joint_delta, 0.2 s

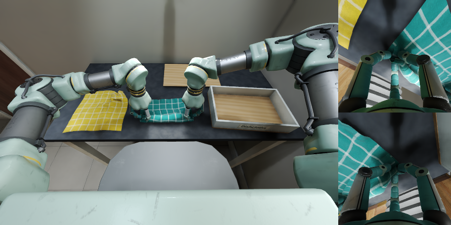R joints 101 26 -116 108 -107 81 31, 441 -110 783, -7 -3 -100, -91 -41 7, 19, tips 0 -18 146, 15 9 147, -15 9 146. L joints 76 31 -83 110 -137 119 18, 434 122 783, -8 2 -100, 94 -34 -8, 19, tips 0 17 147, 15 -9 146, -15 -9 146. Torso joints 254. Base. Camera 99 -1 1279, 58 -1 -81, -1 -100 0

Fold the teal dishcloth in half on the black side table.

R530503512499525523478532t500483500i515508500m485508500 L532501508502521521491532t500517500i515492500m486491500 B500500500
